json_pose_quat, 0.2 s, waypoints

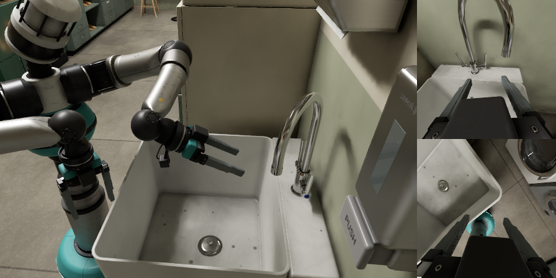R 374 -45 409, 0 0 -100, 0 -100 0, 80. L 555 258 503, 51 71 -49, 82 -57 2, 70. Camera 949 -153 971, -63 52 -58, 64 77 0
{"right": {"position": [0.374, -0.045, 0.409], "rotation": [0.000, 1.000, 0.000, 0.000], "gripper": 0.080}, "left": {"position": [0.555, 0.258, 0.503], "rotation": [0.226, -0.763, -0.403, -0.451], "gripper": 0.070}}

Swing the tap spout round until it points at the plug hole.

{"left": {"position": [0.588, 0.252, 0.545], "rotation": [0.218, -0.768, -0.358, -0.484]}}
